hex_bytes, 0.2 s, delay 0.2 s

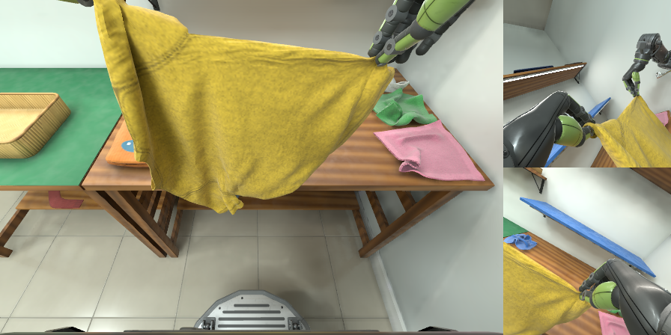R 165 119 276, -19 94 29, 0 -30 95, 0, tips 15 44 125, 22 55 127, 2 48 124, -12 47 122, -28 49 109. L -149 58 280, 67 64 37, -56 77 -31, 0, tips 15 -39 125, 22 -52 126, 6 -48 124, -12 -47 122, -28 -87 110. Base. Head 0 52. Camera 488, 0 78 62, 100 0 0

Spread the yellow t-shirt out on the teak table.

78F7FF9428C27EA819FFF8008008008008008008008008008008008008008008007DF8CD91D7D47DF7D6FFF800800800800800800800800800800800800800800800800800800800800
